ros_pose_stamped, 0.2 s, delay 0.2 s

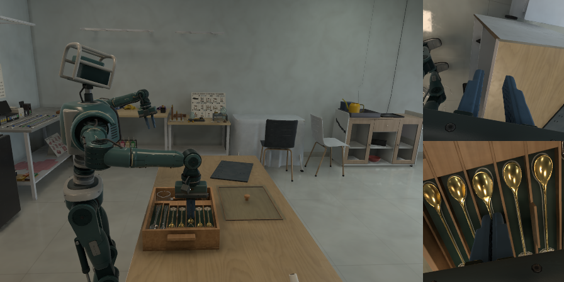R 365 -577 1040, -1 -1 -100, -96 26 0, 1. L 373 379 1164, 22 -10 -97, 92 -30 24, 25. Base. Camera 93 -1541 1577, 33 91 -25, 94 -33 2
right_pose: {position: {x: 0.3652, y: -0.5774, z: 1.0396}, orientation: {x: 0.606, y: -0.795, z: 0.001, w: 0.004}}
right_gripper: {position: 0.0012}
left_pose: {position: {x: 0.3734, y: 0.3792, z: 1.1640}, orientation: {x: 0.805, y: 0.580, z: 0.060, w: 0.109}}
left_gripper: {position: 0.0252}
base: {forward: 0.0000, left: 0.0000, turn_left: 0.000}

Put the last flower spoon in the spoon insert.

right_pose: {position: {x: 0.3653, y: -0.5775, z: 1.0302}, orientation: {x: 0.607, y: -0.795, z: 0.001, w: 0.004}}
right_gripper: {position: 0.0000}
